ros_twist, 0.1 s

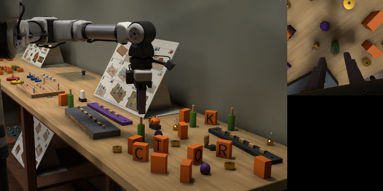R 538 265 104, -1 0 -100, 38 -93 0, 34. Base. Camera 850 -920 434, -24 94 -23, 97 25 0

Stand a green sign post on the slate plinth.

twist: {linear: {x: 0.000, y: 0.000, z: -0.040}, angular: {x: 0.00, y: 0.00, z: 0.00}}
gripper: {position: 0.034}
cmd_vel: {linear: {x: 0.000, y: 0.000}, angular: {z: 0.00}}
